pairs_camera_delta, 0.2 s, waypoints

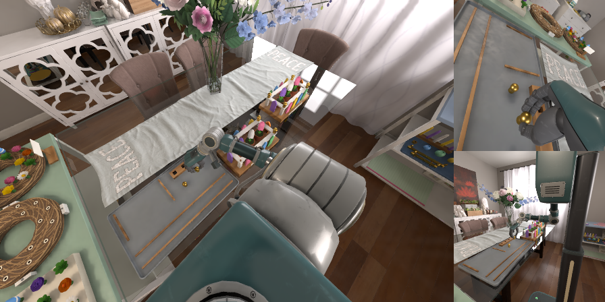R -145 83 728, 0 49 87, -96 25 -14, 17, tips 15 30 124, 24 62 126, 6 62 126, -10 41 59, -21 39 54. Base. Head -46 60. Camera 755, 0 -49 -87

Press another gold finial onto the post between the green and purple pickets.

position x=+35 y=-39 z=-3 rotation rx=-0.6 ry=-0.8 rz=-1.3 grip=-15 thumb thumb_x=+1 thumb_y=+12 thumb_z=-3 index index_x=-1 index_y=-6 index_z=-2 middle middle_x=-1 middle_y=-7 middle_z=-2 ring ring_x=+0 ring_y=+1 ring_z=-2 little little_x=+0 little_y=+0 little_z=-1 | base forward=+0 left=+0 turn_left=+0.0
